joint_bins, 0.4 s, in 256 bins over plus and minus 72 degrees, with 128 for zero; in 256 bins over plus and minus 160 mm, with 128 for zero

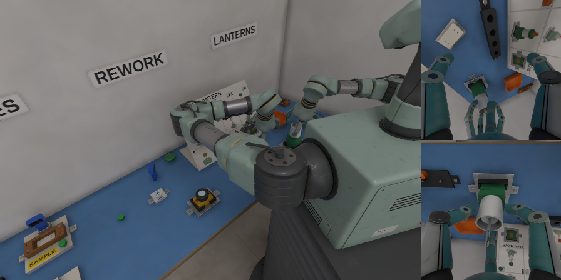R joints 75 34 -79 115 -152 112 135, 503 -121 112, 28 5 -96, 6 100 6, 58, tips 0 -38 146, 32 19 146, -32 18 147. L joints 84 29 -88 123 -151 103 103, 480 56 138, 39 -14 -91, 71 67 20, 139, tips 0 77 147, 67 -39 147, -67 -39 147. Torso joints 361. Base. Camera -207 374 717, 77 -10 -63, -21 -97 -10

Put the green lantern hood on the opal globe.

141 135 131 140 136 138 123 97 128 128 129 130 129 129 126 129 129 128 146 134 143 134 135 135 191 128 122 128 119 134 128 138 134 128 128 128 128 128
